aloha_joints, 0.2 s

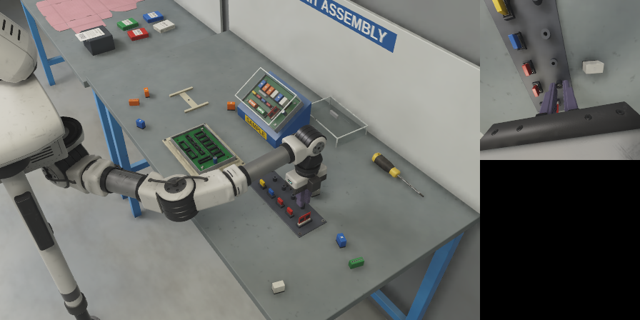R joints 66 95 -86 64 -87 96 -91, 773 -361 33, -1 -1 -100, 100 -1 -1, 13. Torso joints 554. Base. Camera 122 -1035 1044, 40 62 -68, 83 -55 -1
[1.153, 1.661, -1.504, 1.117, -1.525, 1.675, -1.595, 0.12, 0.554, 0.000, 0.000, 0.000]

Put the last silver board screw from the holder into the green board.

[1.154, 1.656, -1.508, 1.120, -1.528, 1.669, -1.593, 0.12, 0.554, 0.000, 0.000, 0.000]
